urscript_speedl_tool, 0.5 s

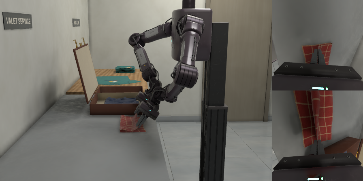R 1 536 1834, -56 83 -2, -83 -56 -2, 2. L 11 535 1590, -55 83 -1, -83 -55 -2, 2. Base. Camera 571, 0 21 98, 100 0 0

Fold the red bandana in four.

speedl(in_tool([0.002, -0.033, 0.005, -0.17, -0.02, 0.00]), a=5) # right
rq_move(255) # right
speedl(in_tool([0.004, -0.032, 0.005, -0.15, -0.01, 0.00]), a=5) # left
rq_move(253) # left
set_base([0.000, 0.000, 0.000])
